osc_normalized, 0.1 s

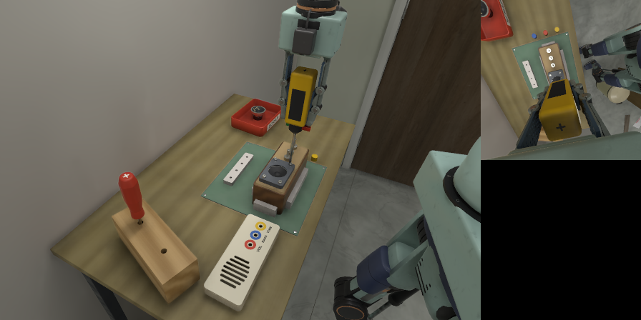R 332 -168 232, 0 1 -100, -97 26 1, 41. Camera 345 359 525, 15 -76 -64, -98 -21 2

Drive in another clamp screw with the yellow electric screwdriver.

[-0.001, -0.012, -0.016, 0.000, 0.000, 0.000, 0.59]
